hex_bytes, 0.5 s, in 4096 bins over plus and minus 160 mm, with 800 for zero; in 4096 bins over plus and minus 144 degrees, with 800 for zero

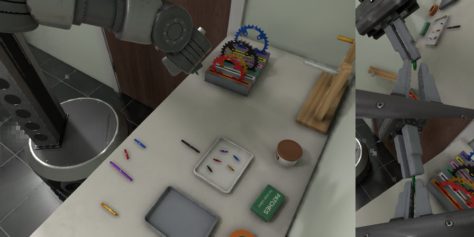R 10 454 576, 1 69 73, 82 -42 38, 5. L -1 460 608, 48 18 -86, -35 94 0, 13. Camera 594, -2 78 63, 100 3 0

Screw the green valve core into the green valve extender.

800800800800800800FFF7F58017FE80780068AFFC
